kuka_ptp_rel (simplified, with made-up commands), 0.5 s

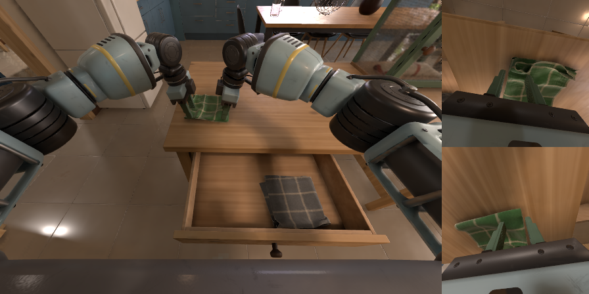R joints 122 6 -83 56 86 -83 -37, 662 -13 844, 11 17 -98, -99 9 -9, 41. L joints 122 18 -83 59 89 -85 -55, 673 114 842, 7 -17 -98, 99 -9 9, 42. Torso joints 299. Base. Head 0 52. Camera 222 0 1192, 62 0 -79, 0 -100 0

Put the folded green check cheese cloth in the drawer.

R: PTP_REL {A1 -1.62, A2 -0.26, A3 -0.27, A4 -0.93, A5 -0.77, A6 1.06, A7 -0.24}
L: PTP_REL {A1 -1.62, A2 -0.84, A3 -0.11, A4 -1.66, A5 -0.61, A6 0.95, A7 -1.41}
